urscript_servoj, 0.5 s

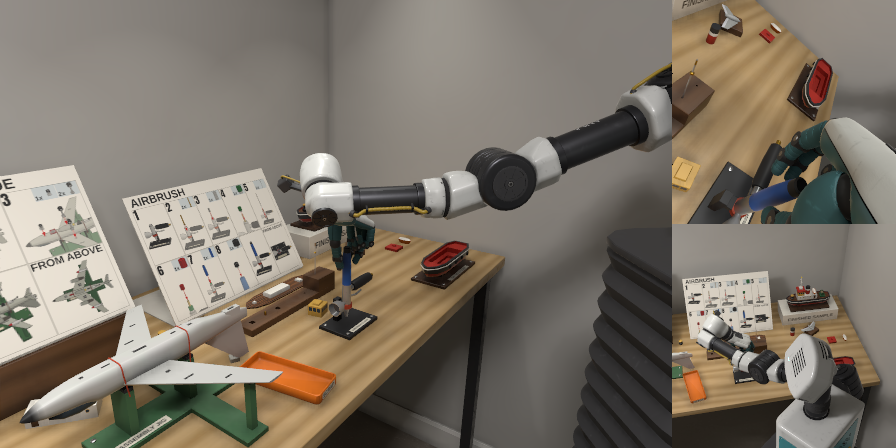R joints 62 -1 27 -31 -111 124, 572 -314 154, 0 0 -100, -61 -79 0, 29, tips 15 25 124, 24 68 125, 6 69 125, -10 40 66, -22 39 60. Torso joints 399. Base. Camera 641 625 538, -5 -95 -31, -100 5 0
servoj([1.0800, -0.0239, 0.4751, -0.5360, -1.9358, 2.1588])
rq_move(179)
set_thumb([0.015, 0.025, 0.124])
set_index([0.024, 0.068, 0.125])
set_middle([0.006, 0.069, 0.125])
set_ring([-0.010, 0.040, 0.066])
set_little([-0.022, 0.039, 0.060])
set_torso([0.399])
set_base([0.000, 0.000, 0.0000])

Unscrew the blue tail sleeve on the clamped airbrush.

servoj([1.0773, -0.0233, 0.4805, -0.5354, -1.9366, 2.1550])
rq_move(206)
set_thumb([0.015, 0.031, 0.124])
set_index([0.024, 0.064, 0.125])
set_middle([0.006, 0.065, 0.125])
set_ring([-0.010, 0.040, 0.067])
set_little([-0.021, 0.039, 0.060])
set_base([0.000, 0.000, 0.0001])
